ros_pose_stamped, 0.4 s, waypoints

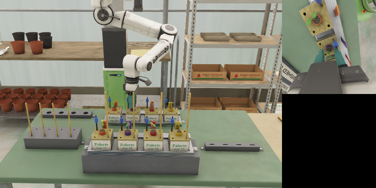R 630 172 107, 0 0 -100, -99 17 0, 36. Base. Camera 1903 263 738, -91 -3 -41, -4 100 0
pose: {position: {x: 0.6298, y: 0.1719, z: 0.1074}, orientation: {x: -0.646, y: 0.764, z: -0.001, w: 0.000}}
gripper: {position: 0.0360}
base: {forward: 0.0000, left: 0.0000, turn_left: 0.000}

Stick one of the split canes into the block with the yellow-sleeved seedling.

pose: {position: {x: 0.6465, y: 0.1545, z: 0.2116}, orientation: {x: -0.686, y: 0.727, z: -0.001, w: 0.002}}
base: {forward: 0.0000, left: -0.0002, turn_left: 0.000}
